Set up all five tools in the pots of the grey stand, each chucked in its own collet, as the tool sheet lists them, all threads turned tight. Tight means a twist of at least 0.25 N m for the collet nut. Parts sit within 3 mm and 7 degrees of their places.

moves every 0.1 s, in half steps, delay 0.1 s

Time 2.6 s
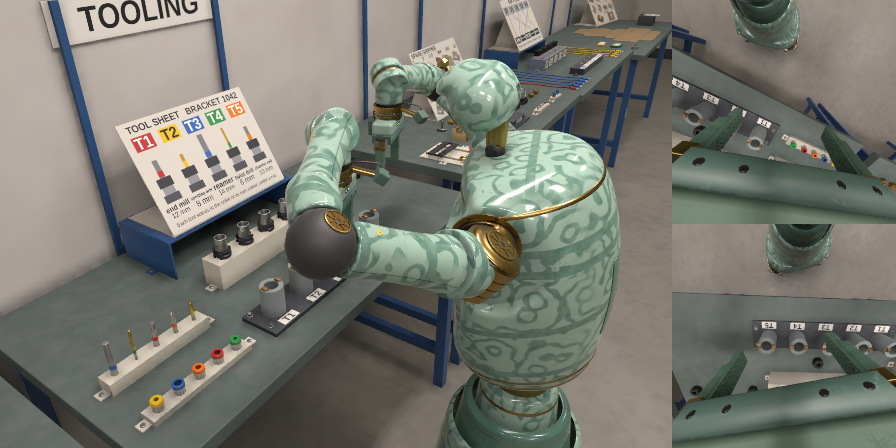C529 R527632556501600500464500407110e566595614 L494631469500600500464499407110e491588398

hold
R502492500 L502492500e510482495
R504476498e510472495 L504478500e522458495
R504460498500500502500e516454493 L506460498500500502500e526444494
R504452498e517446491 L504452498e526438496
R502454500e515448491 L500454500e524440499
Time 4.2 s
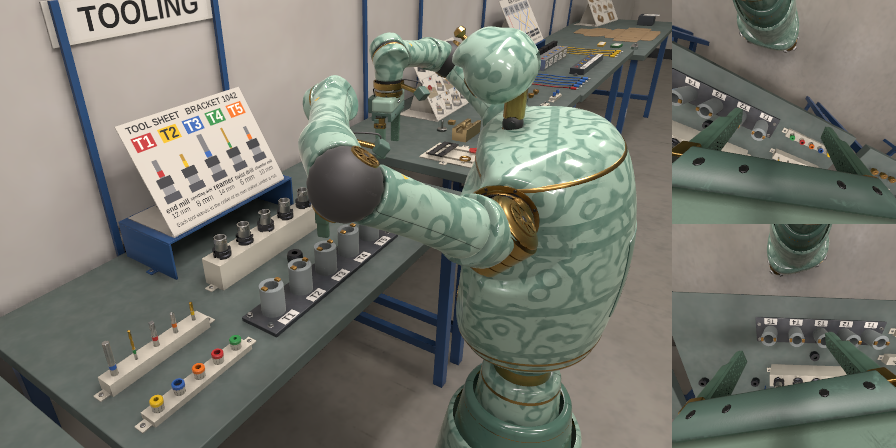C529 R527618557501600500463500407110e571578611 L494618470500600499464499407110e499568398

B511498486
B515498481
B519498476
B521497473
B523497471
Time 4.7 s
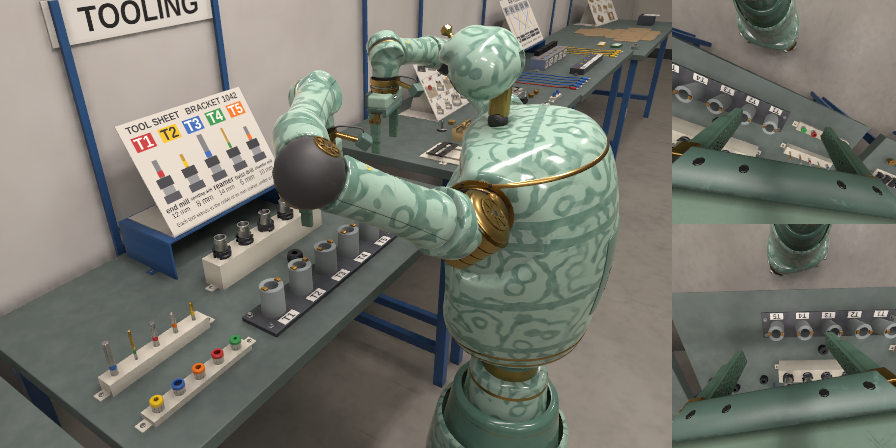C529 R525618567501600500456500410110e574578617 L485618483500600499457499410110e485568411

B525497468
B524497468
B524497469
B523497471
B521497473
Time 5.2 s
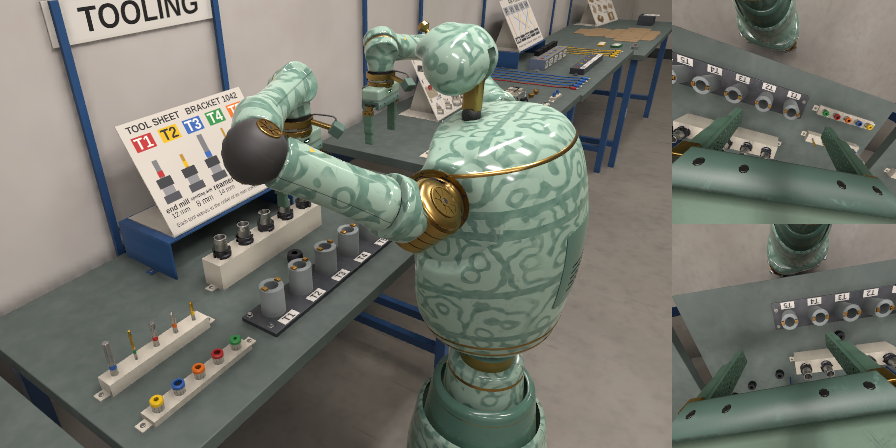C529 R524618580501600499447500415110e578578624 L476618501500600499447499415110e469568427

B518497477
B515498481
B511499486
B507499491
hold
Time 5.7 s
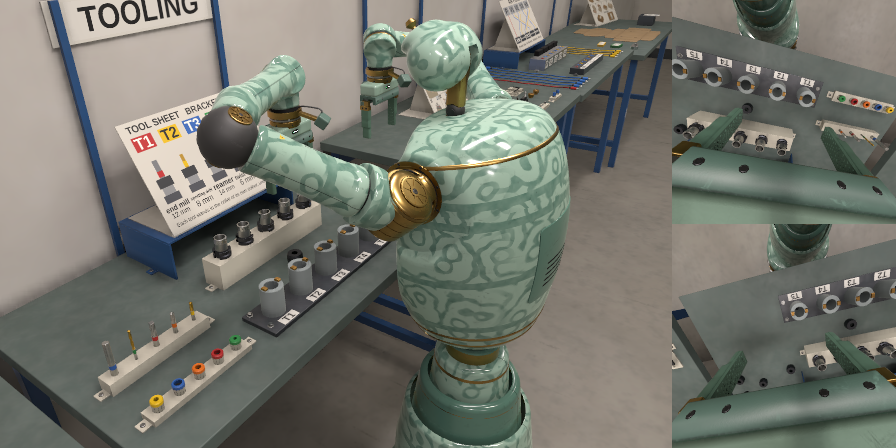C529 R524618590501600499440500420110e582578630 L470618515500600499441499419110e456568444

hold
hold
hold
hold
hold
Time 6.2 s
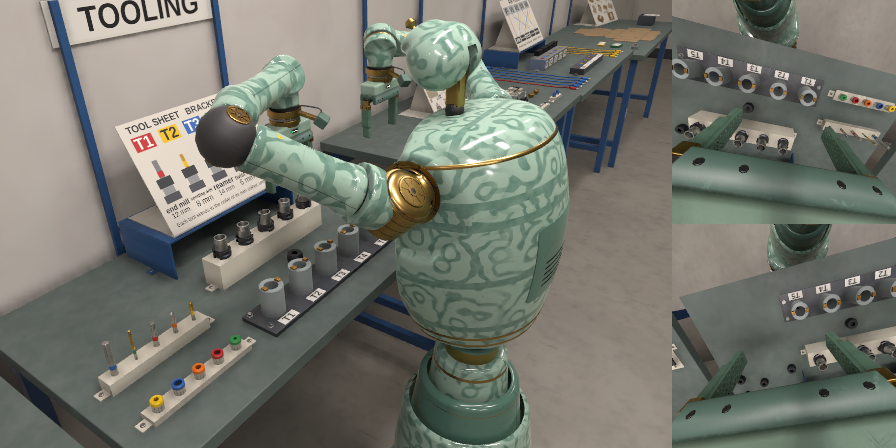C529 R524618590501600499440500420110e582578631 L470618515500600499441499419110e456568444

hold
R492500500500508500460
R480504503500518500460
R472510506500528500460
R468516506500534500484
R464518506500534500500
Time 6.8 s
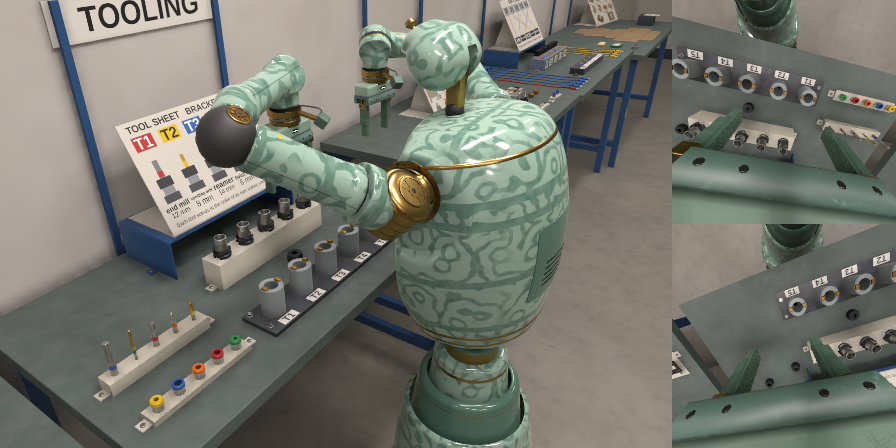C529 R520620591501600499428500431054e577580630 L470618515500600499441499419110e456568444

R464518506500534502500
R464520506502536502500
R464520506502536500500
R466518506500534500500
R466520506500534502500
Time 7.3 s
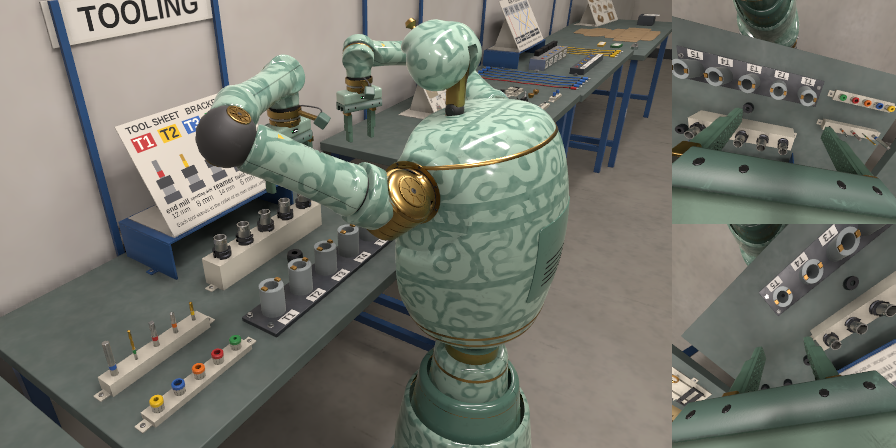C529 R510625593501600500410501456054e571582629 L470618515500600499441499419110e456568444

R466520508500536502500
R466520506500536502500
R464520506500536502500
R464520506500534502500
R466520506502534502500
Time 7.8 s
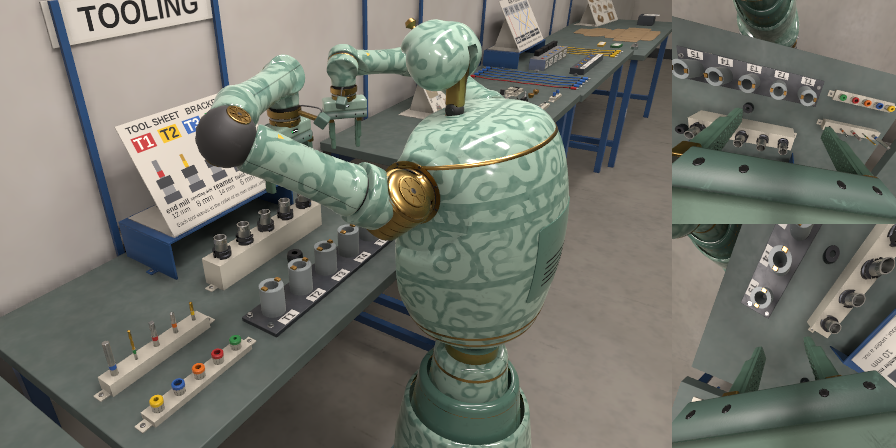C529 R500632595501600499400501493054e562587628 L470618515500600499441499419110e456568444

R466520506500536500500
R466520506500536500500
R466522506500534502500
R466522506500534502500
R466522508500536502500
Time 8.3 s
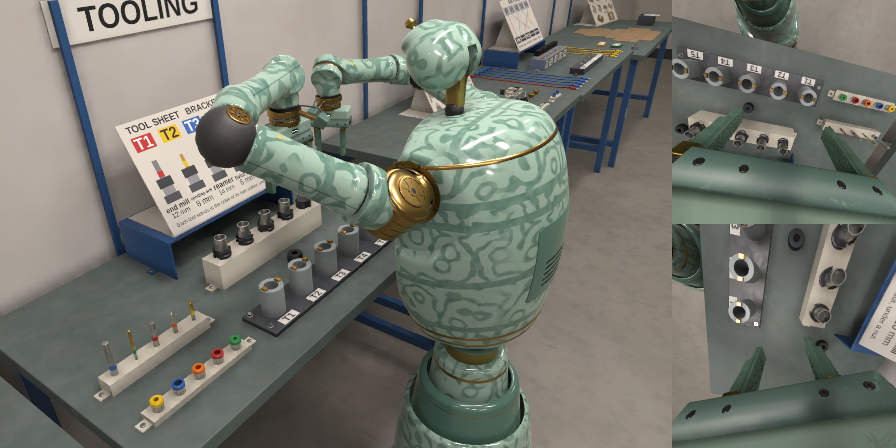C529 R490638597501600499404501527054e555591625 L470618515500600499441499419110e456568444

R466522506502536500500
R468522506502534500500
R468522506500534502500
R468522506500536502500
R468524506500536502500
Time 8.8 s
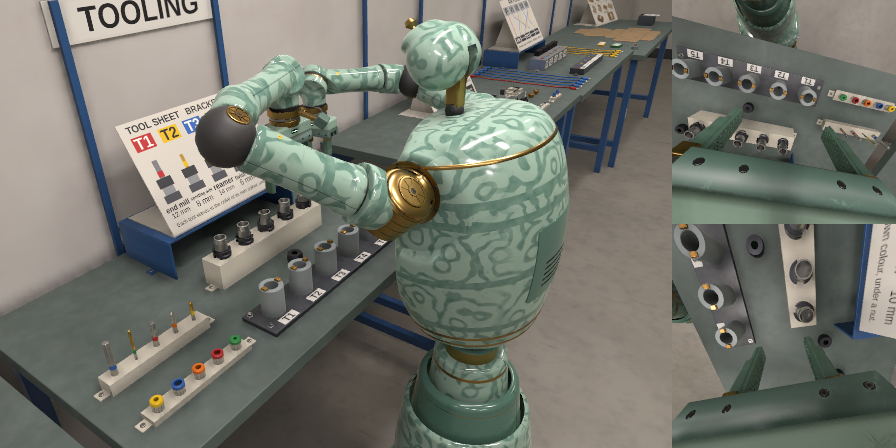C529 R481644598501600500416501555054e549595622 L470618515500600499441499419110e456568444

R468524504500534502500e477528487
R470526506500534502500
R472528506500534502500
R476528503502534500500
R480528503502530500500
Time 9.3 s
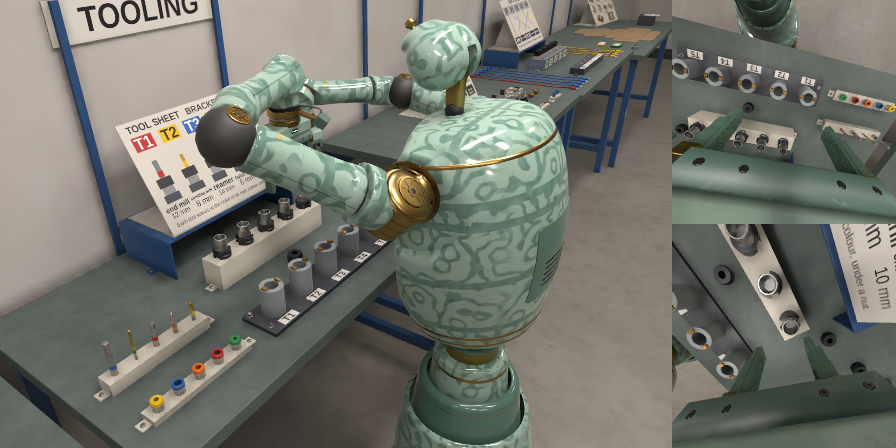C529 R472653600500600500443501582054e541602617 L470618515500600499441499419110e456568444

R484528503500520502500
R490528503
R496516500500502502500
hold
hold
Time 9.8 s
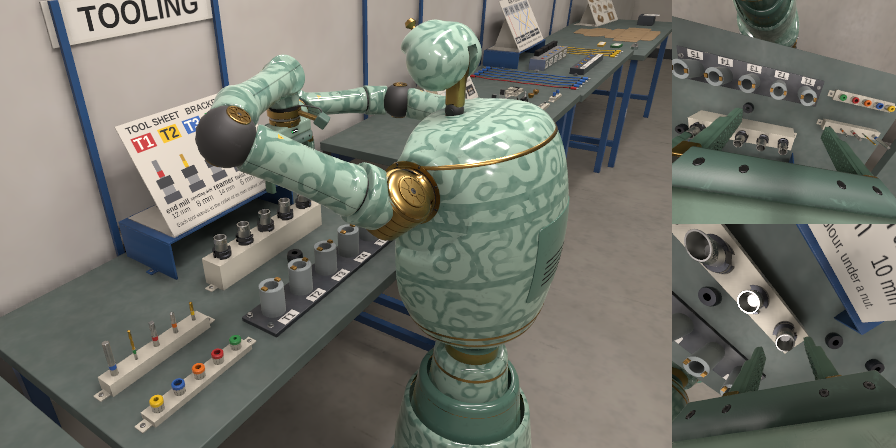C529 R469659601500600500454500589054e540606616 L470618515500600499441499419110e456568444

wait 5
R500498500
hold
R502498500
hold
R504508502
R506524504
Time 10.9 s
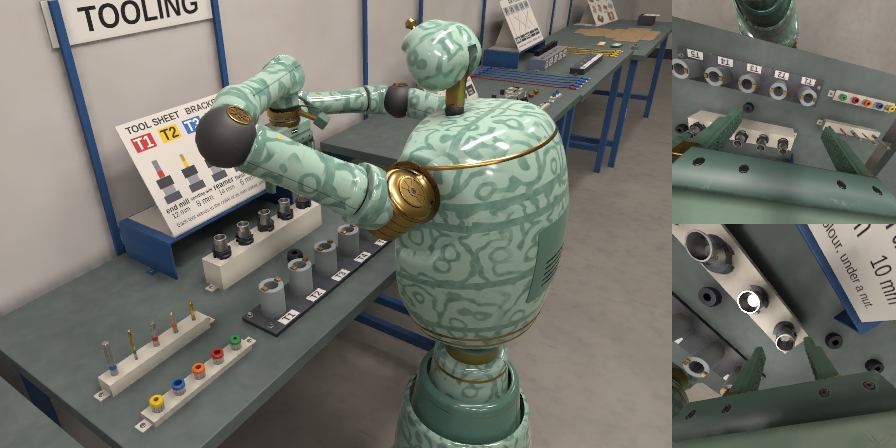C529 R469659601500600500454500589054e540606616 L470618515500600499441499419110e456568444

R508536504
R506542502
R504540502
R502536502
R500524500
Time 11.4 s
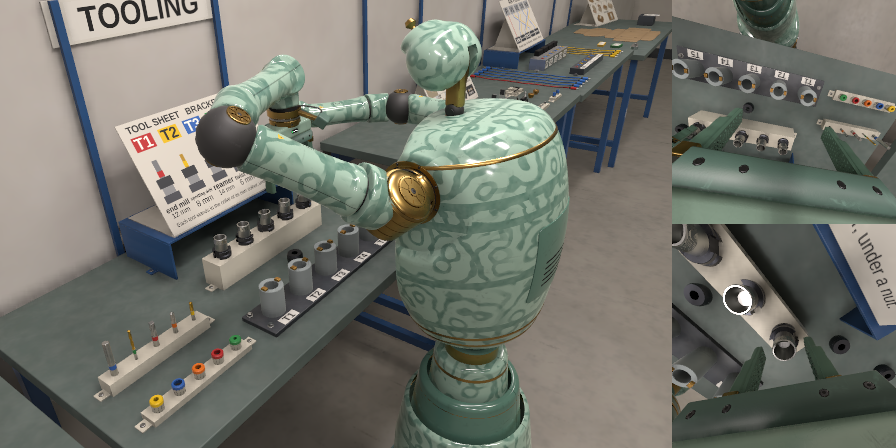C529 R471669602500600500454500589054e541613617 L470618515500600499441499419110e456568444

hold
hold
R502498500500500500460
R502500500500500500460
R500500500500500500460
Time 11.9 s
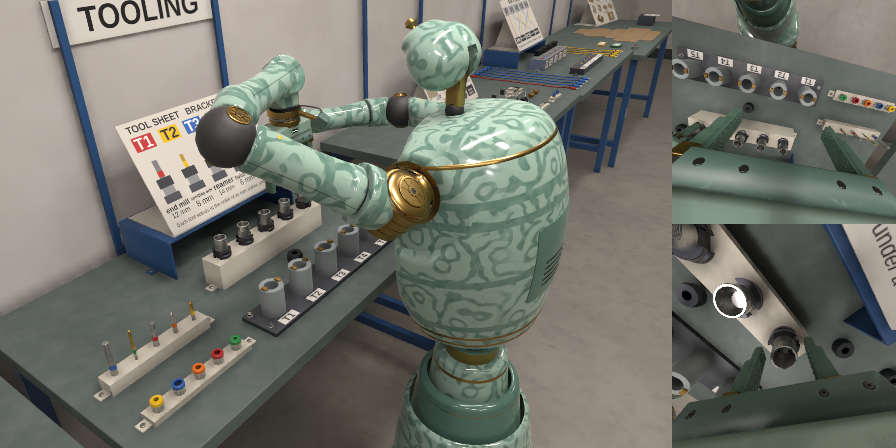C529 R471672602500600500454500589031e541613617 L470618515500600499441499419110e456568444

R500500500500500500490
R500500500500500500490
R500500500500500500490
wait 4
R502474500
R502446500
R500422498
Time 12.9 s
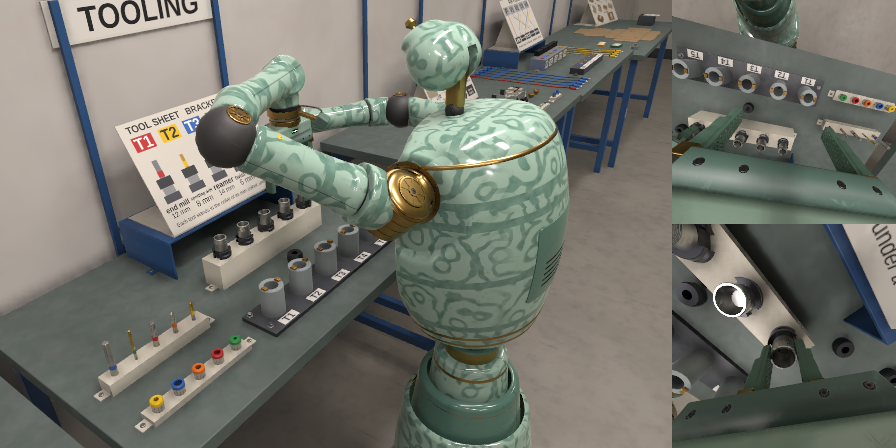C529 R471670602500600500454500589031e541612617 L470618515500600499441499419110e456568444

R504416496502502500500
R510434493502508500500
R519458489500516500500
R533470484498526500500e521500517
R547474479500534500500
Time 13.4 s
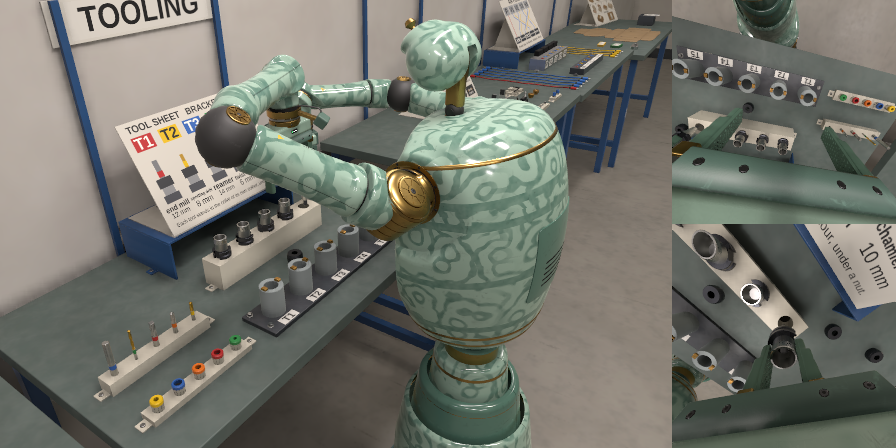C529 R473653601500600501459500591031e542602618 L470618515500600499441499419110e456568444

R553478477500536500500
R555478475500536500500
R553478475498536500500
R553478475498538500500
R555478475500538498500
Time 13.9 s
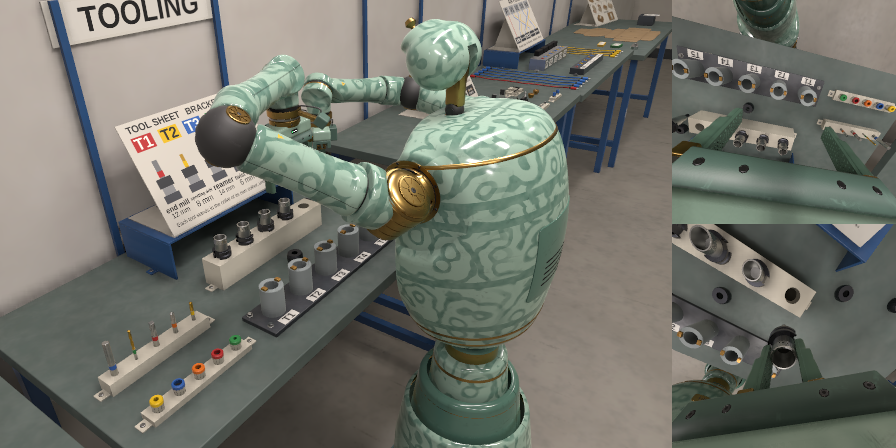C529 R486647595500600500492500600031e551603625 L470618515500600499441499419110e456568444

R555480475500536498500
R553480475500536500500
R555482475500536500500
R554484473500536500500
R554486473498538500500
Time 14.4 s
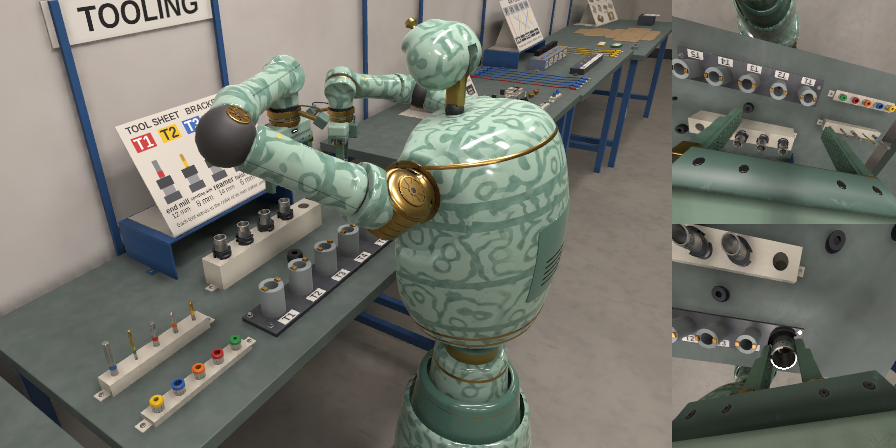C529 R501642588500600501527499596031e558604628 L470618515500600499441499419110e456568444

R555490475498536498500
R555498475500536498500
R545514477500536500500
R533528484500532500500
R517534491500522498500
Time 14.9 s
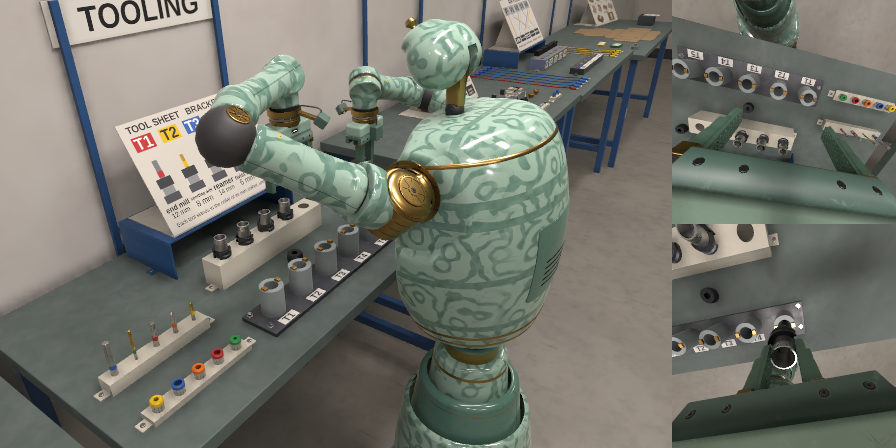C529 R515642581500600501559500581031e562608631 L470618515500600499441499419110e456568444

R506530496500510500500
R502518498498504500500
hold
R502496500500500500500
hold
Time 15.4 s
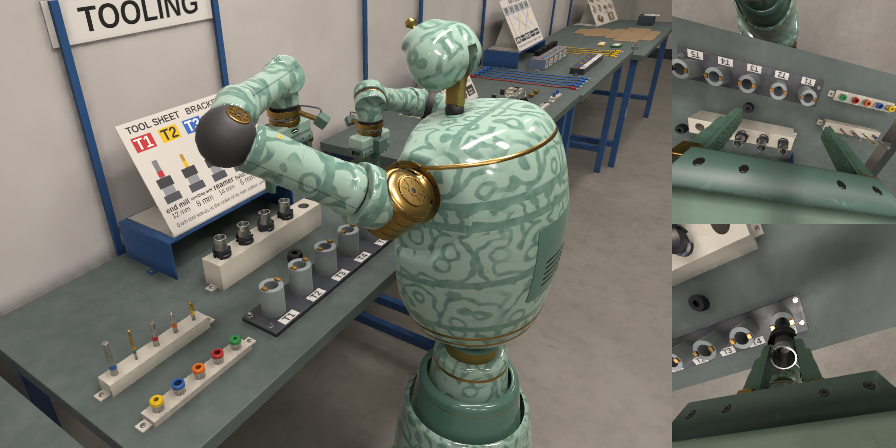C529 R517649580500600500568500574031e564614631 L470618515500600499441499419110e456568444

R500500498
R498518498
R496538496
R498546498
R500540498
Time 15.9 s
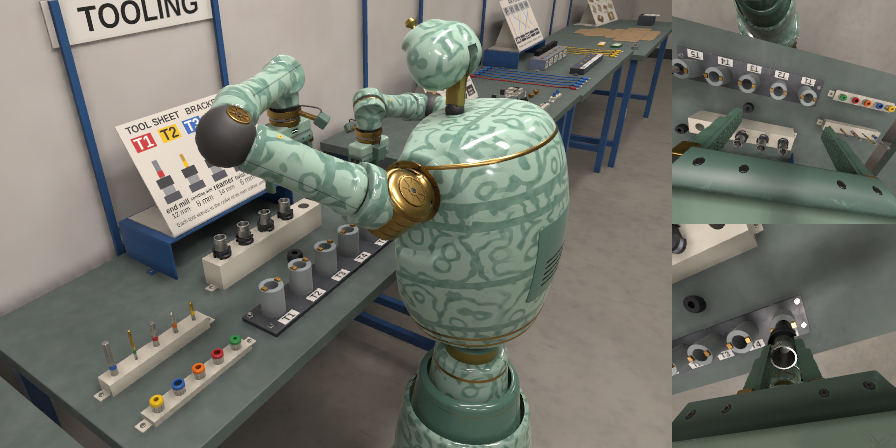C529 R516657580500600500568500574031e564619631 L470618515500600499441499419110e456568444

R502522498
hold
hold
hold
R500512500
R500526500500498502500
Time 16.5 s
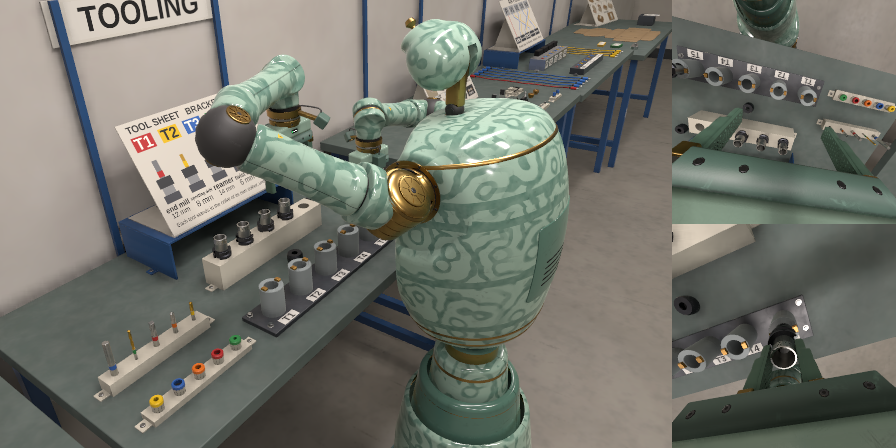C529 R516660580500600500568500574031e565621631 L470618515500600499441499419110e456568444

R502526500
R502520500
R502514500
R500512498
hold
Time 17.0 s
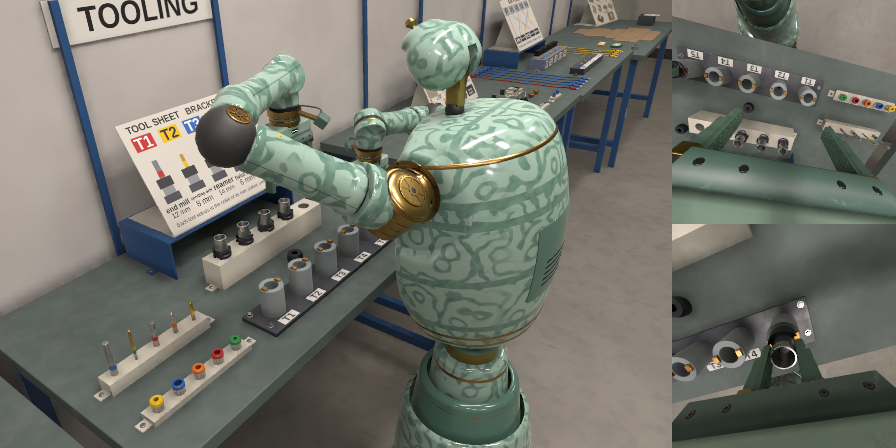C529 R517668580500600500567500574031e567626630 L470618515500600499441499419110e456568444

R500498500
hold
hold
R502500500500500500523 L478498497
R502496500 L453498491
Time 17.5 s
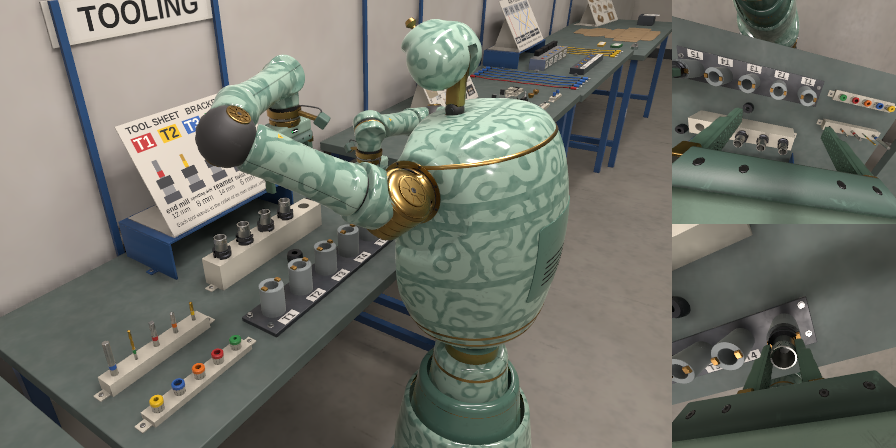C529 R516669580500600500567500574031e567626630 L469618515500600499441499419110e456568444

R500476498 L433506478
R496452498 L420512463
R470448502 L419516451
R442454505 L424520440
R416468507 L430522432
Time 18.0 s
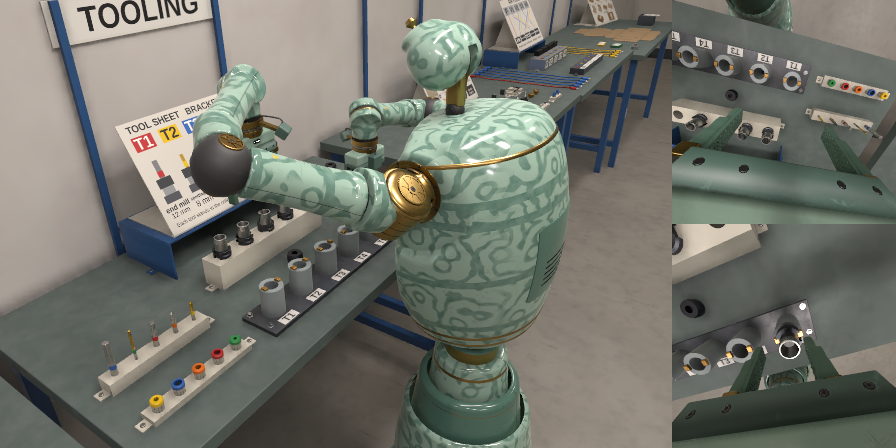C529 R512659580500600500567500574054e563620630 L450621505500600500441500419110e454576435

R402484508 L436522428500500502500
R396492508 L443522421
R396494510502500502500 L451522417
R396496510 L459524412
R396500510 L469524412
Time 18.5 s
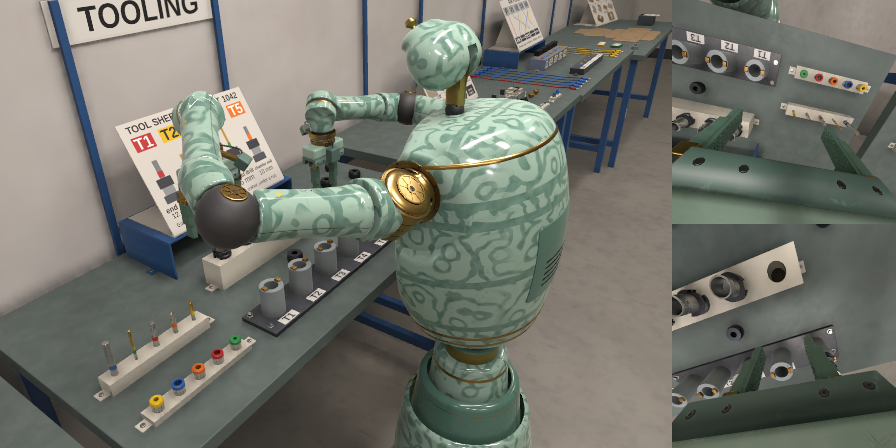C529 R481656583501600500567499574054e543612619 L432628481500600500441500420110e459591416

R396504510 L479526411
R402508510 L489528415
R426516506 L500528434
R454522505 L506524460
R478516505 L507512482
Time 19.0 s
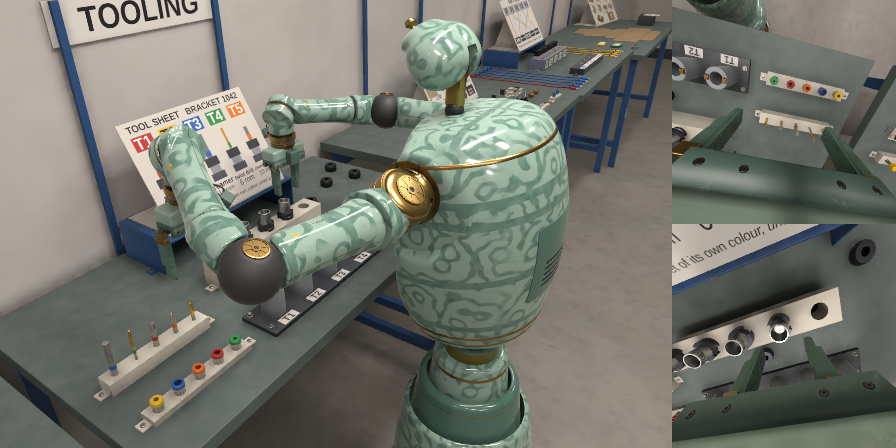C529 R460658585501600500567499574054e530609605 L430636462500600500441501420110e467602405

hold
L502498500500500500500
hold
R500502500
R500516500
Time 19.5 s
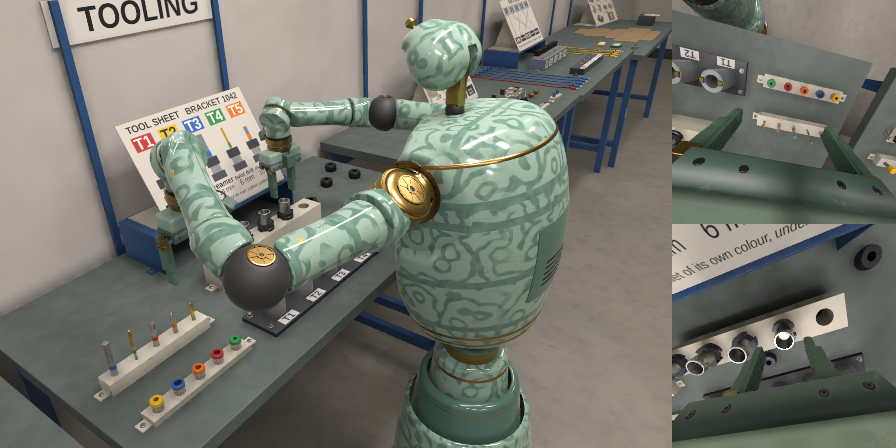C529 R458660586500600501567500574054e528610603 L430636461500600500440500420110e468604404

R500530500
R502538500
R502538500498500502500
R500534500
R500528500
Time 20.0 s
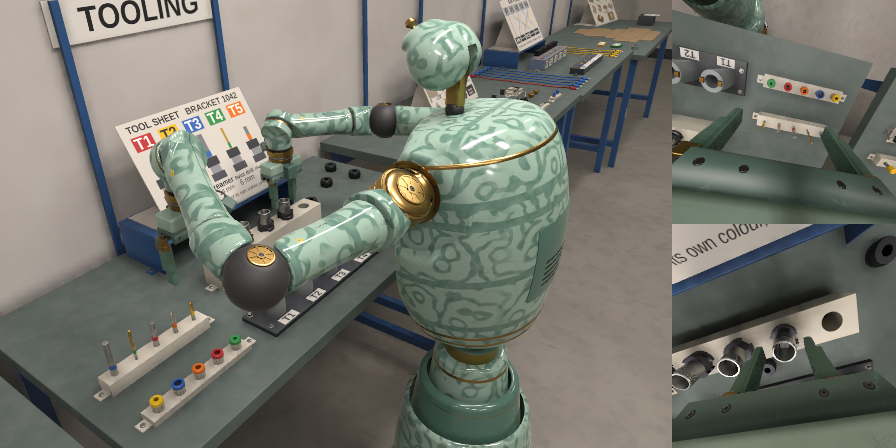C529 R458670586499600500567501574054e529616603 L430636461500600500440500420110e468604404

R500516498
R500504500
hold
R502498500500502500460
R502498500500500500460
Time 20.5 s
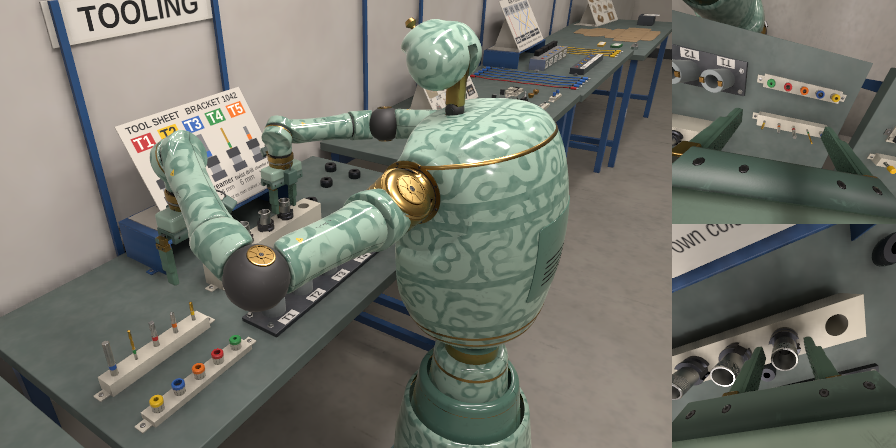C529 R458672586499600500567501574054e529618603 L430636461500600500440500420110e468604404

R502498500500500500460
hold
hold
R500500500500500500460
R500500498500500500490
R500500498500500500490 L500500500
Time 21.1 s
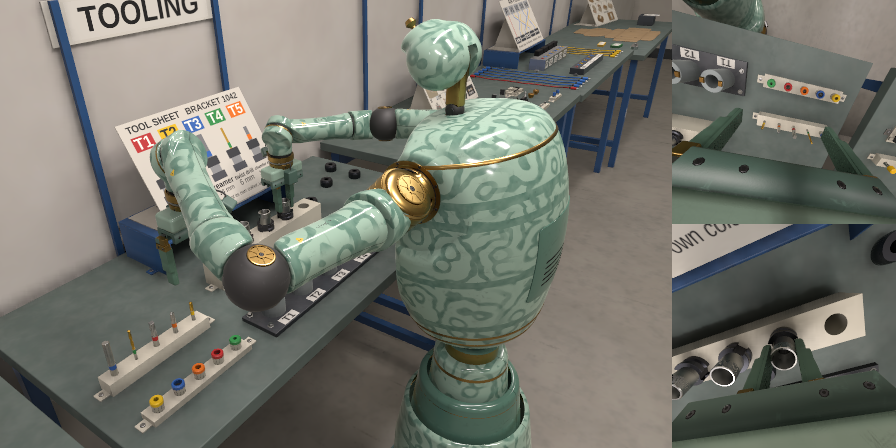C529 R458672586500600500567500574032e529618603 L430636461500600500440500420110e468604404

R500500500500500500490
hold
hold
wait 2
R500476498
R500450498e500478504
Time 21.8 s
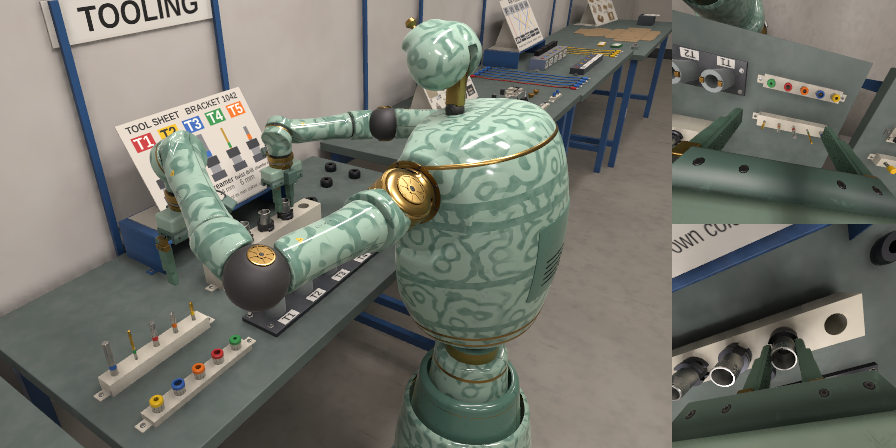C529 R459672586500600500567500574032e529617602 L430637461500600500440500420110e468604404

R502428500
R508418498
R525422486500498500500
R545438473500496500500
R566458460500494500500
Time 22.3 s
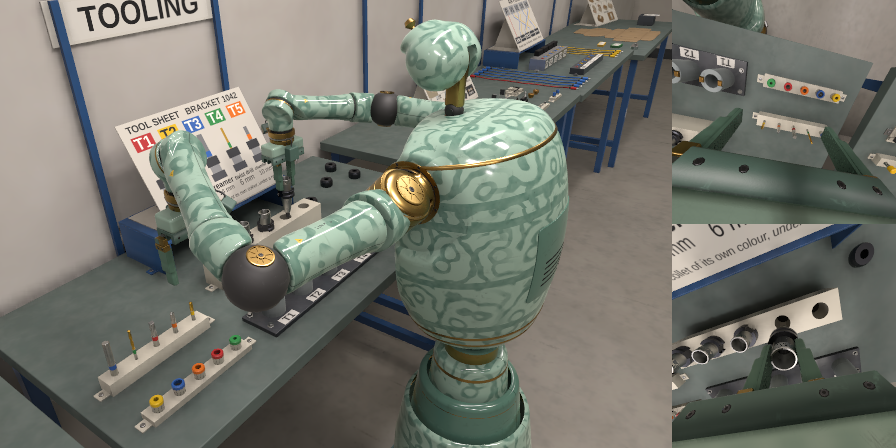C529 R462653584499600500567500575032e530608605 L430637461500600500440500420110e468605404

R581472451500494500500
R587482449500494498500e532510534
R589486449498494498500
R587490449498494498500
R587494449500494498500
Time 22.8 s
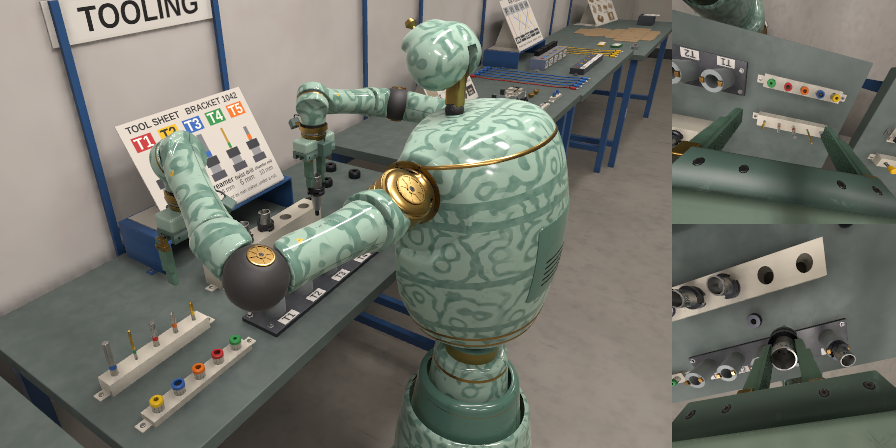C529 R484647571499600500562501578032e538608614 L430637461500600500440500420110e468604404

R585504449500494498500
R577516453
R548536471500498498500
R517554489
R502554498
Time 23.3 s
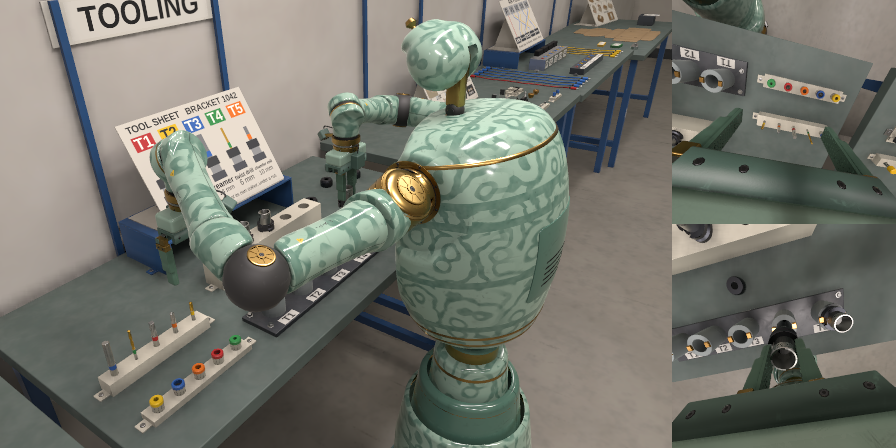C529 R501653560499600501559500581032e541613617 L430636461500600500440500420110e468604404

R502544500
R502522498
R502504498
hold
hold
R502510500e504518500
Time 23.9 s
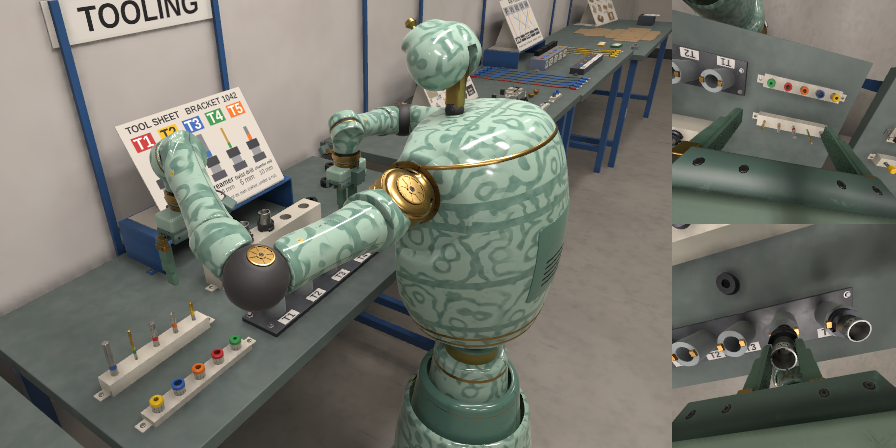C529 R501661560500600500559500581032e542620617 L430637461500600500440500420110e468604404

R502522500498500500500e506526500
R500524500
R500520500500498500500
R502514500
R502510500
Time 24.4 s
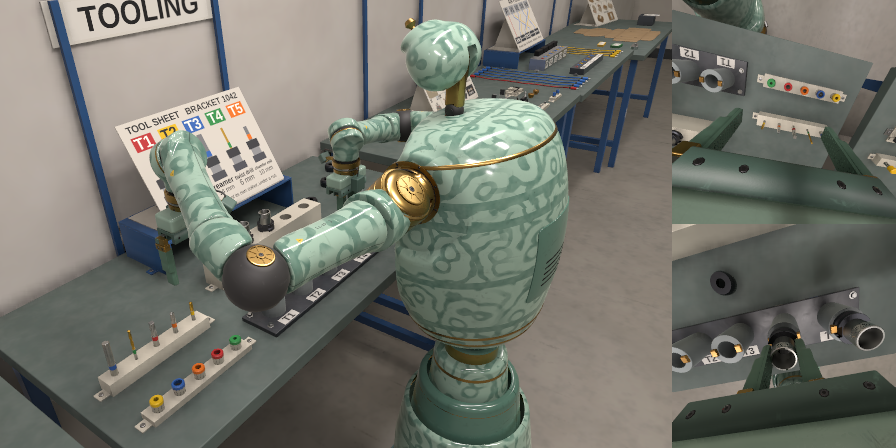C529 R501667560500600500559500581032e544625617 L430637461500600500440500420110e468605404

hold
hold
R500502498500500500523 L505500524500504500460
R502498498 L509500550500508500460
R502476500 L512506573500510500461
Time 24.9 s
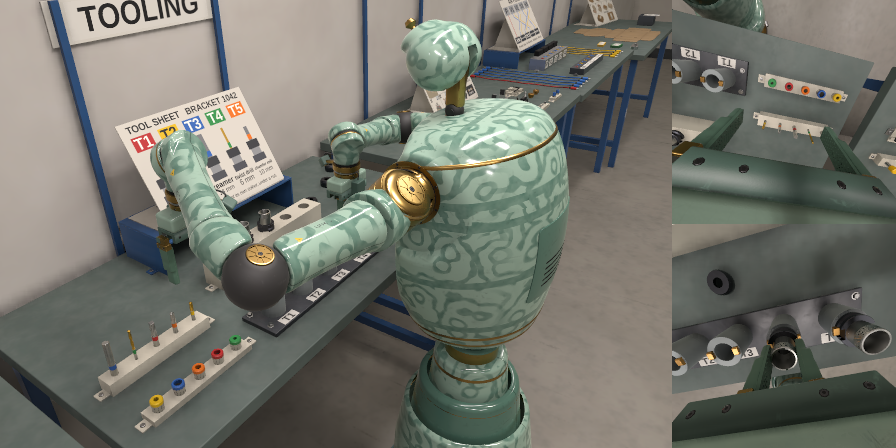C529 R501669560500600500559500581039e544626617 L430637463500600500440500420093e467604405

R502450504500498500500 L513510589502512500500
R511434513500488500500 L516512597502514500500
R524430527500476500500 L516514599502514500500e460458566
R537440546500468500500 L518516599502514500500
R548454559500466498500 L518516599502514500500
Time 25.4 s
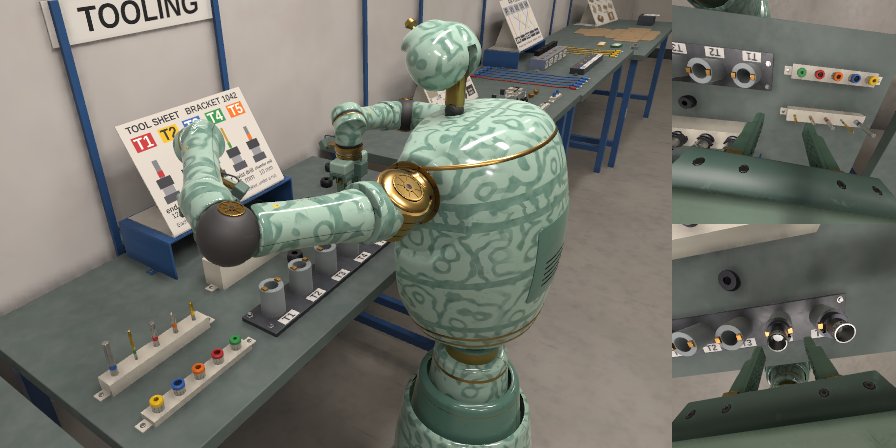C529 R505654564499600500548500588055e548613623 L434640490500600499430500429054e455591424

R552464567500466498500 L516516599502514500500
R554470569500464500500 L516516599502514502500
R554474571500464500500 L516516599502514502500
R554478571500466498500 L516516597502512500500
R554480571502466498500e592484525 L516518597502512500500
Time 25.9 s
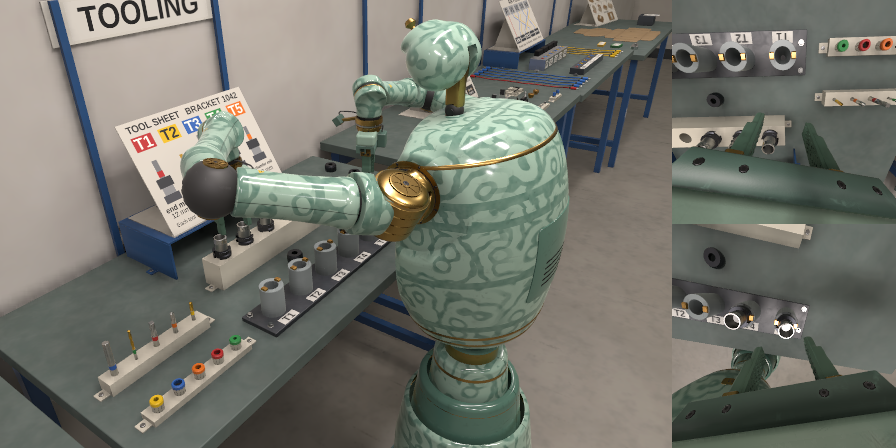C529 R518646581499600499519501598055e566606632 L438645515500600499422500438054e448587443

R556482571502464498500 L516518597502514500500
R556482571500464498500 L514518597502514500500
R556484571500466500500 L514520597502514502500
R556484573502466500500 L516520597502514502500
R556484571502464500500 L516520597502512500500
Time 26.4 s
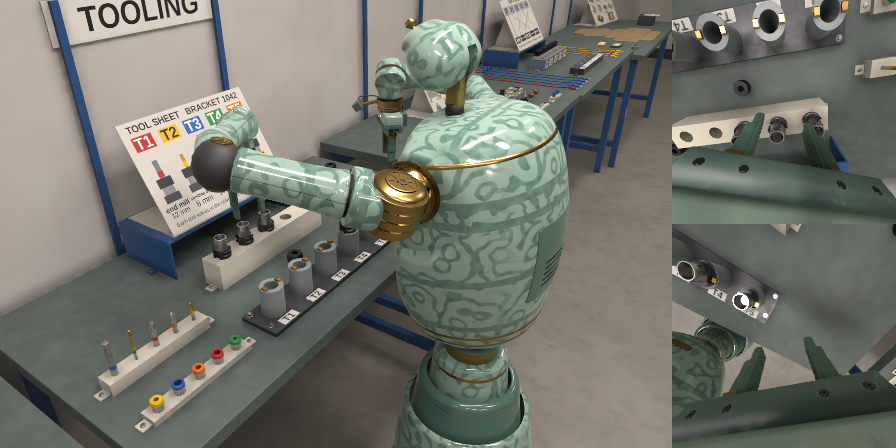C529 R534640603499600499482501598055e599601637 L442651545500600499414500449054e446590476

R554484571502464498500 L514524595502512500500
R556486573502464498500 L513526589502512502500
R556488573500466500500 L510528568502510502500
R556488571500466500500 L506524542
R554488571502464498500 L501514520
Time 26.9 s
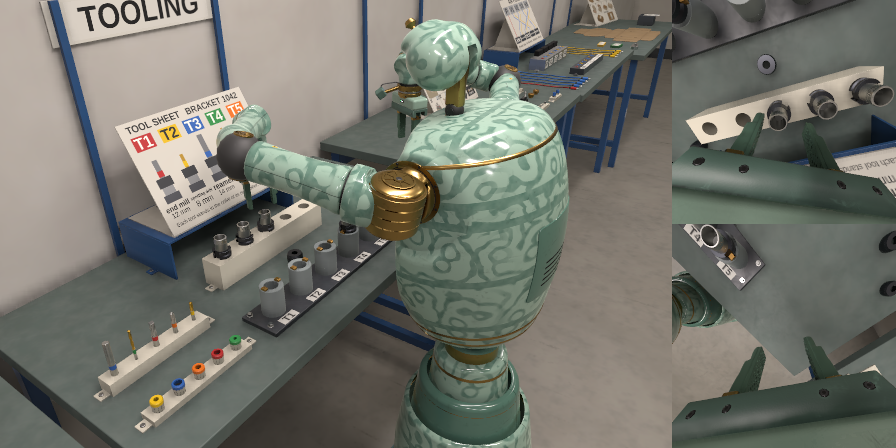C529 R550637623499600499450501586055e621602632 L445658567501600499409500458054e452597496

R552490573504464498500
R552494573502466500500
R552498569502468500500
R543504556502478498500
R528510536502488498500
